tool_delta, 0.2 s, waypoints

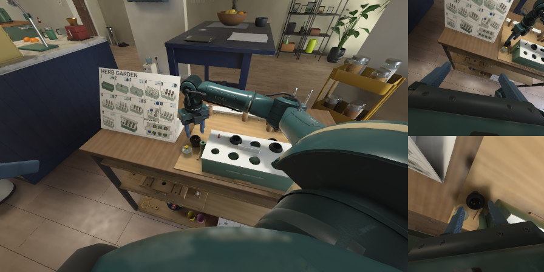R -38 441 487, 1 100 0, 91 -1 42, 54. L -352 213 159, 13 70 70, 99 -1 -17, 110. Base. Head -35 44. Camera 532, 0 69 72, 100 0 0

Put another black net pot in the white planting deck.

R500500503500501500500 L500500500 B500500500
